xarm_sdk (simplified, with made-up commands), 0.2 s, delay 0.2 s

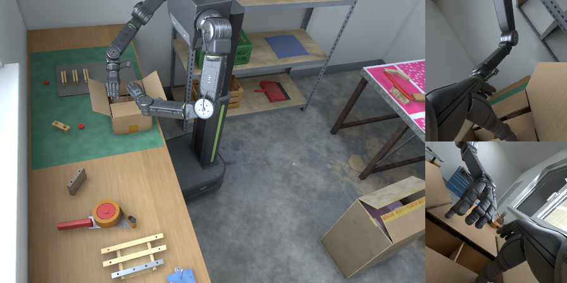R 415 -74 163, 14 41 -90, 30 85 43, 81, tips 13 -7 104, 17 89 104, 3 90 106, -11 90 102, -23 88 86. L 323 -45 171, -11 -62 -78, -15 78 -61, 81, tips 14 6 105, 18 -89 104, 3 -90 106, -11 -90 102, -23 -88 86. Base. Camera 730 1179 1336, -39 -52 -76, -87 48 12
right.set_servo_cartesian([415.5, -73.9, 162.7, 154.4, -0.4, 160.9])
right.set_gripper_position(850)
right.move_thumb(13.5, -7.5, 104.1)
right.move_index(17.5, 89.4, 104.1)
right.move_middle(3.1, 89.6, 105.6)
right.move_ring(-10.8, 89.9, 102.0)
right.move_little(-23.4, 87.9, 85.7)
left.set_servo_cartesian([323.0, -45.4, 171.1, -142.0, -10.2, -177.3])
left.set_gripper_position(850)
left.move_thumb(13.8, 6.4, 104.5)
left.move_index(18.1, -88.8, 104.3)
left.move_middle(3.2, -89.9, 105.7)
left.move_ring(-10.8, -89.9, 102.3)
left.move_little(-23.1, -87.8, 85.7)
base.move(0.0, 0.0, 0.0)

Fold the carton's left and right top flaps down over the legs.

right.set_servo_cartesian([414.9, -68.9, 148.0, 173.4, -0.1, 164.3])
right.move_thumb(13.5, -11.8, 103.1)
right.move_index(17.4, 89.6, 104.2)
right.move_middle(3.1, 88.7, 105.4)
right.move_ring(-10.5, 89.2, 102.0)
right.move_little(-23.3, 88.1, 85.8)
left.set_servo_cartesian([323.1, -45.2, 170.7, -141.9, -10.2, -177.3])
left.move_thumb(12.7, 12.5, 102.4)
left.move_index(18.0, -89.0, 104.7)
left.move_middle(3.2, -90.1, 105.7)
left.move_ring(-10.8, -90.1, 102.2)
left.move_little(-23.1, -88.0, 85.7)
base.move(-0.2, 0.1, 0.0)
